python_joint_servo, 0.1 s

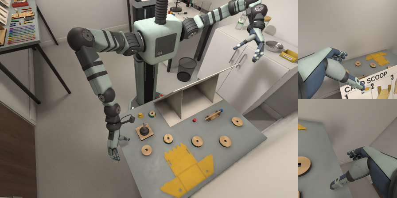R joints 148 51 -9 109 15 18 7, 504 -455 45, 30 27 -91, 61 -79 -3, 81, tips 13 -10 103, 18 89 104, 3 89 105, -11 90 102. L joints 152 69 63 114 51 -21 -9, 471 202 344, 4 -71 -70, -100 -5 -1, 81, tips 13 10 103, 18 -89 104, 3 -90 105, -11 -90 102. Torso joints 656. Base. Camera 741 -460 701, -53 31 -79, 48 88 2
right.servo_j([2.586, 0.882, -0.161, 1.898, 0.267, 0.318, 0.124])
right.gripper.move(0.081)
right.move_thumb(0.013, -0.010, 0.103)
right.move_index(0.018, 0.089, 0.104)
right.move_middle(0.003, 0.089, 0.105)
right.move_ring(-0.011, 0.090, 0.102)
left.servo_j([2.649, 1.210, 1.104, 1.990, 0.897, -0.372, -0.149])
left.gripper.move(0.081)
left.move_thumb(0.013, 0.010, 0.103)
left.move_index(0.018, -0.089, 0.104)
left.move_middle(0.003, -0.090, 0.105)
left.move_ring(-0.011, -0.090, 0.102)
torso.move(0.656)
base.move(0.000, 0.000, 0.000)

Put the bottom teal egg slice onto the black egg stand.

right.servo_j([2.513, 0.851, -0.009, 1.873, 0.438, 0.324, 0.195])
left.servo_j([2.650, 1.209, 1.104, 1.989, 0.898, -0.374, -0.149])
left.move_middle(0.003, -0.089, 0.105)
torso.move(0.655)
